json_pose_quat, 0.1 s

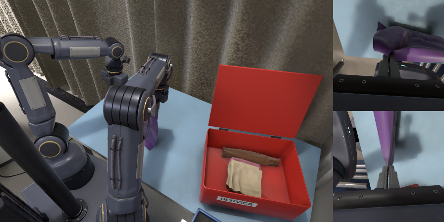R 411 -4 228, -17 -2 -99, 98 14 -17, 2. L 373 198 231, -16 -1 -99, 14 -99 -1, 2. Base. Camera -22 -437 868, 53 45 -72, 65 -76 0
{"right": {"position": [0.411, -0.004, 0.228], "rotation": [0.059, -0.654, -0.752, 0.062], "gripper": 0.002}, "left": {"position": [0.373, 0.198, 0.231], "rotation": [0.001, -0.994, -0.068, 0.082], "gripper": 0.002}, "base": [0.000, 0.000, 0.000]}

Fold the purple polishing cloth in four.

{"right": {"position": [0.405, -0.006, 0.239], "rotation": [0.072, -0.653, -0.753, 0.044], "gripper": 0.000}, "left": {"position": [0.367, 0.197, 0.250], "rotation": [0.020, -0.994, -0.065, 0.082], "gripper": 0.000}}
